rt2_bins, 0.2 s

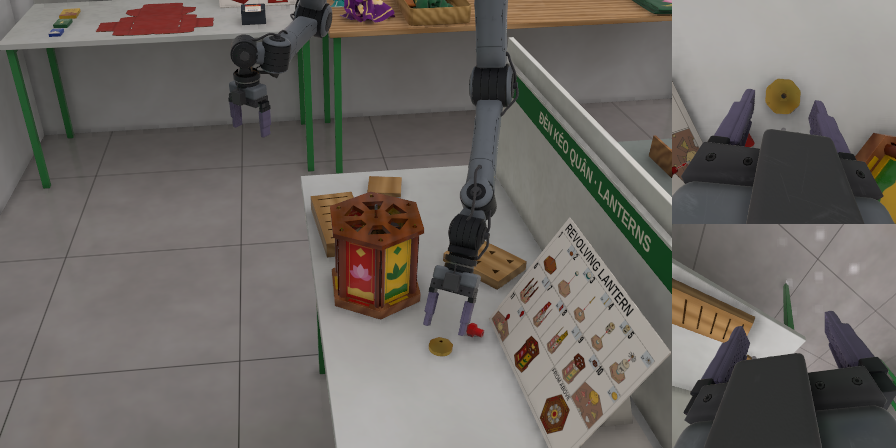R 259 -293 267, 0 0 -100, 0 -100 0, 94. L 416 422 52, 56 13 -82, 22 -98 0, 68. Base. Camera 1491 1001 1080, -65 -53 -54, -62 78 -2

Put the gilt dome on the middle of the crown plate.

0 128 128 128 128 128 128 0 137 129 116 128 128 128 87 128 128 128
